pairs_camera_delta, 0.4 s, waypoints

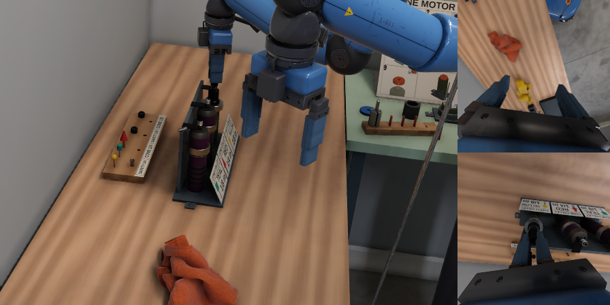R -32 -181 1706, -8 87 50, 17 50 -85, 15. L 71 -17 1020, -8 86 50, 75 38 -54, 94. Base. Camera 881, 8 -86 -50

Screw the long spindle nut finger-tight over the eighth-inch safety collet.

R: position x=-1 y=+0 z=+1 rotation rx=-4.1 ry=+44.3 rz=+25.8 grip=-6 | L: position x=+0 y=+0 z=+0 | base forward=+0 left=+0 turn_left=+0.0
